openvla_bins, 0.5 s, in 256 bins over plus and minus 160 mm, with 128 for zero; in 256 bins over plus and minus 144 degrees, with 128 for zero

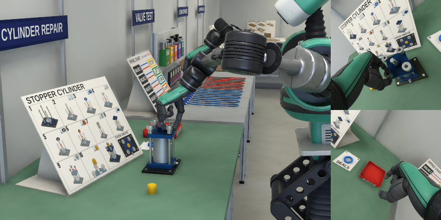R 112 -122 1886, 0 98 22, -98 -5 21, 23, tips 15 20 124, 15 73 125, 6 44 75, -10 40 66, -22 39 60. L 12 49 1507, 0 97 23, 100 1 -5, 9, tips 16 -29 124, 15 -63 126, 6 -45 63, -10 -42 57, -22 -41 51. Base. Camera 525, 0 -98 -22

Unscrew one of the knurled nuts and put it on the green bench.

128 128 128 128 128 128 60 128 128 128 128 128 128 128 128 128 128 128 128 128 128 128 129 128 130 128 73 116 0 128 128 128 128 128 128 128 128 128 127 127 127 128 127 127 128 128 128
